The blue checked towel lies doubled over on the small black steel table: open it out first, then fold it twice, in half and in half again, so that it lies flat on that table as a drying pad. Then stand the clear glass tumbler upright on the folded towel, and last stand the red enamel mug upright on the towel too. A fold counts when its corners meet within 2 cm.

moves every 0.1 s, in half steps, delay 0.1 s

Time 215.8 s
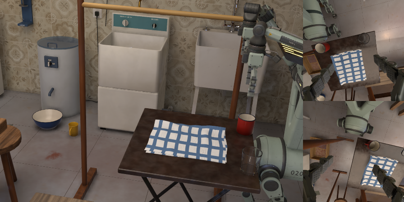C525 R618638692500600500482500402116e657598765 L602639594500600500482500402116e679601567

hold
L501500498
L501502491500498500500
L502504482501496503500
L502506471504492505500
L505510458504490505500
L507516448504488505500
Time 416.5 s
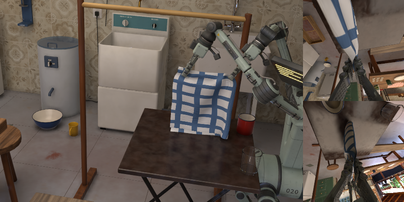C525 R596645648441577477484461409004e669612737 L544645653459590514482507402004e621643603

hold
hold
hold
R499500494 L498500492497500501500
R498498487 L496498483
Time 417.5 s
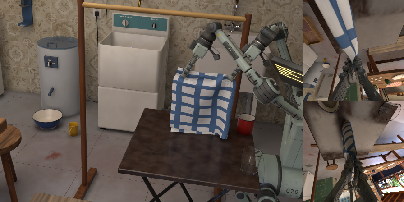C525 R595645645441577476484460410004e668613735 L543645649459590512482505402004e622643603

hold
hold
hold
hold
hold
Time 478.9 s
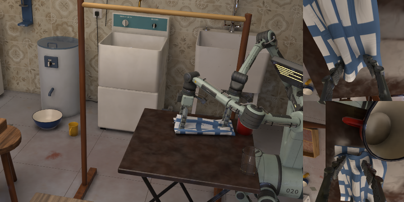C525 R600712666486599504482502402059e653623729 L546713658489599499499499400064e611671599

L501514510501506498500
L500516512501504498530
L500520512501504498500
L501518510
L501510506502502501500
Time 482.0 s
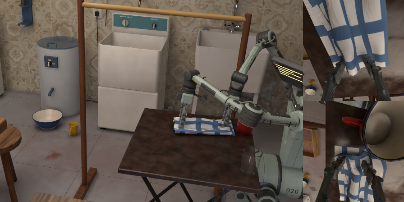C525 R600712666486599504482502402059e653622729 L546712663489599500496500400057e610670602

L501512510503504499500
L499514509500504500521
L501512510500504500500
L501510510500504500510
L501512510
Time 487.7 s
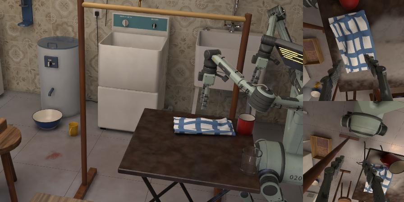C525 R640677706486599504483502402060e678600781 L571687663494600500495500400070e615647592

L502498501
L502498501
hold
hold
L509522496500500500492
L520546491
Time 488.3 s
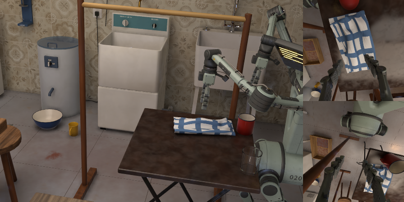C525 R640677706486599504483502402060e678600781 L571687664494600500495500400070e615648591

L526564488501498503500e511524467
L527568491e511522471
L519564496502498501500
L507556497
L504546498
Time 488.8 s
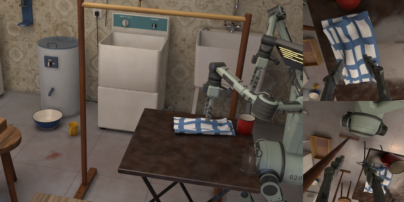C525 R640677706486599504483502402060e678600781 L577704661492600501496500400062e617655584

L501538498
L500528500
L500518500
hold
hold
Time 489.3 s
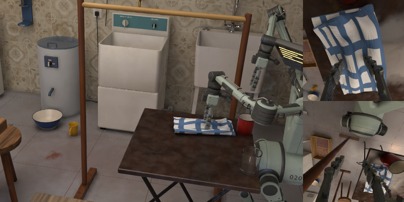C525 R640677706486599504483502402060e678600781 L577712661493600501496500400062e617658583

hold
L500504504500500500510
L499506509500500500520
L499508509
L499510509500500500529
L501512510
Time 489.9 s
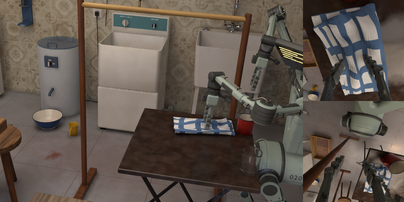C525 R640677706486599504483502402060e678600781 L577713663493600501496501400065e616658585

L501512510500502500531
L499512509
L499510509500500500500
hold
hold
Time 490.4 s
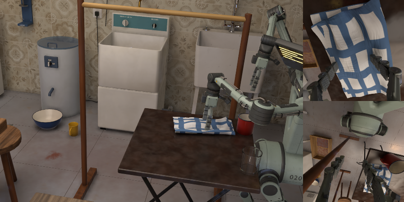C525 R640677706486599504483502402060e678600781 L577715665493600501496501400100e615659586

hold
L500480500
L501454498e502472504
L505428496499500502500
L510414492500500504500
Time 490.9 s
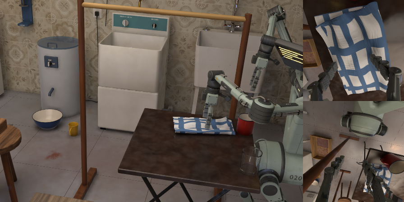C525 R640677706486599504483502402060e678600781 L577709665493600501496500400100e616654587

L514412490500502507500
L516420486500502507500
L514436490499500506500
L510454492498500503500
L505476496
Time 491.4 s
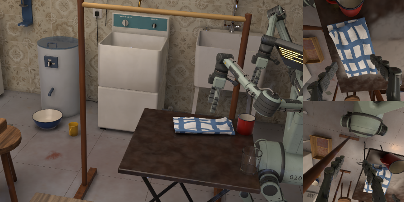C525 R640677706486599504482502402060e678600781 L581687662486599501495500400100e619647584

L501494498500500500500
hold
hold
L508504510492500497460
L518508521483500494460e482476543
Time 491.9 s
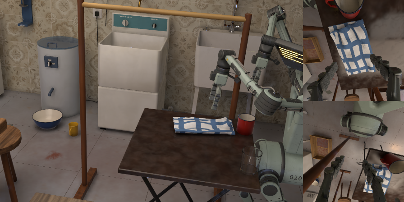C525 R640677706486599504482502402060e678600781 L582686662486599500495499400100e618646586

L526510530475500491460e480462558
L531512533471498489500e482456571
R500500500 L531514533470498488500e484454579
L533514534470498488460e488456584
L533514535471498489460e493458587
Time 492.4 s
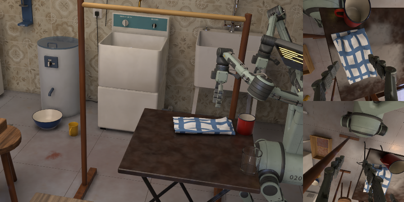C525 R640677706486599505482502402060e678600781 L589689670496597474495474404079e613634606

L533514534471500486464e497464592
L533512535471500486500e500470594
L533516534471498489500e505474595
L529528530481498493500e511476577
L526540523490500496500e515476559
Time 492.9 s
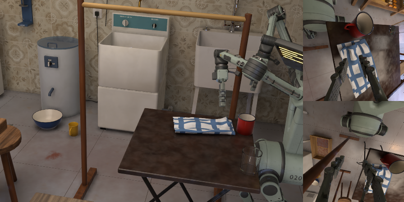C525 R640677706486599505483502402060e678600781 L599693680507586449492449414036e614626631

L523548516497500498500e512484541
L518550513e500502526
L511544505
L505534496
L501520487
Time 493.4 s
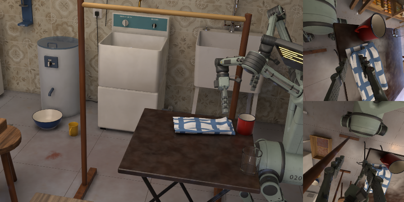C525 R640677706486599504483502402060e678600781 L603706683508584446491447416036e614626638

L498508480
L497502479
L497500479
L498500487
hold
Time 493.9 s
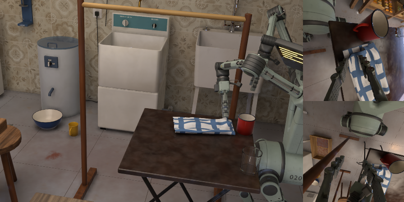C525 R640677706486599504483502402060e678600781 L603708678508584447491447415036e614626633

hold
L500500500500500500494
L500502500
L500506500500500500486
L502508501
L501508503497500501478
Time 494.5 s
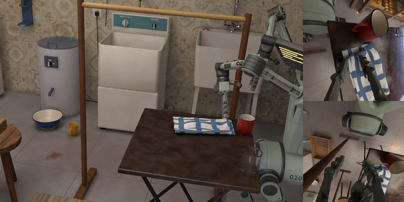C525 R640677706486599504483502402060e678600781 L603709678508584447491447415034e613627633

L500506504
L501506506500500500490
L501506506
L501506506500500500491
L501506506
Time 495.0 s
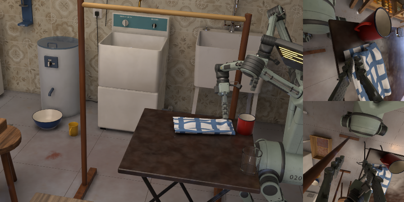C525 R640677706486599504483502402060e678600781 L603710679508584446491447416005e613628635

L501506503
L501504503
hold
hold
L500504500
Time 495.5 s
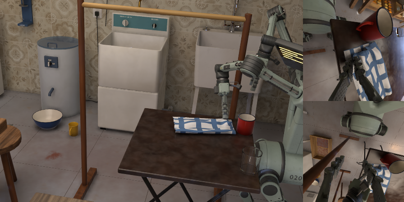C525 R640677706486599504483502402060e678600781 L603711680508583445491446416004e613628636

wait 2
L502494501
L502486504
L505482503
L507482504e508484498
L508484505
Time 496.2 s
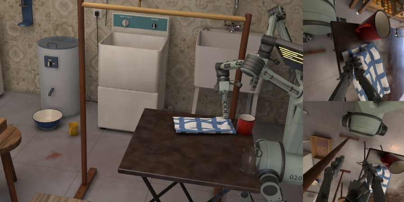C525 R640677706486599504483502402060e678600781 L604708681508584446491447416002e614626636

L511486505
L514490504
L513492506
L507494504
L502498501
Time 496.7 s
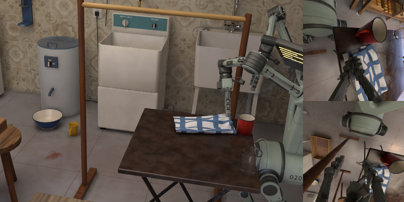C525 R640677706486599504483502402060e678600781 L607705682508584446491447416002e615624636

hold
hold
L502508504
L503516507
L504520509
L504518509
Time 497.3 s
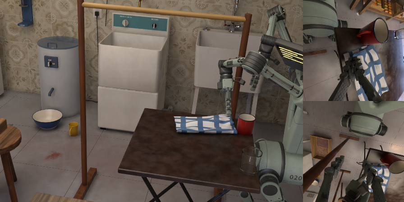C525 R640677706486599504483502402060e678600781 L608707683508584446491446416002e614626638

L505516508
L504512505502500501512
L503504499
L500496496501500498522
L499494497
